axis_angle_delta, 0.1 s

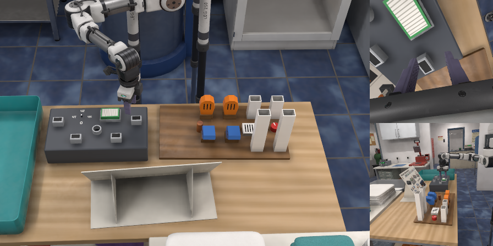R 655 -159 147, 0 -1 -100, -95 31 -1, 46. Base. Camera 1937 -79 1541, -65 6 -76, 6 100 3

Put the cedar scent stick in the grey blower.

position: 0.3 4.2 -0.4; rotation: 0.03 0.04 -1.00 9.5
base: 0.0 0.0 0.0
